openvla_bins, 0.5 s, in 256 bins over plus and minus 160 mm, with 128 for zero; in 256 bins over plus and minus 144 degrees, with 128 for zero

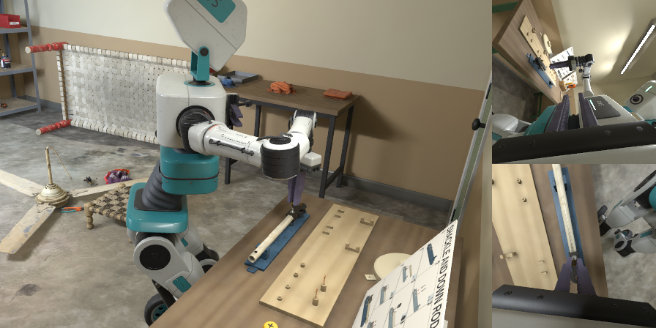R 150 112 1331, -8 92 38, -68 -32 66, 12. L -26 -165 1600, 22 39 -89, 6 -92 -39, 24. Base. Camera 701, 6 -92 -38

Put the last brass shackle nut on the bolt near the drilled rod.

127 132 131 128 124 126 1 128 128 128 128 128 128 47 128 128 128
